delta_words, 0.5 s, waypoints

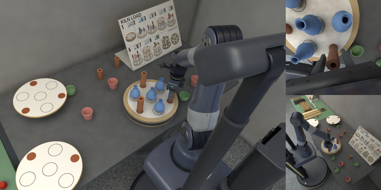R 207 869 770, 0 100 0, 41 0 91, 48. Base. Camera 974, 5 75 65, 100 -7 0

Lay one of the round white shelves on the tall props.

R left 30 up 70 near 10 tipaway 0 close 11 B500500500
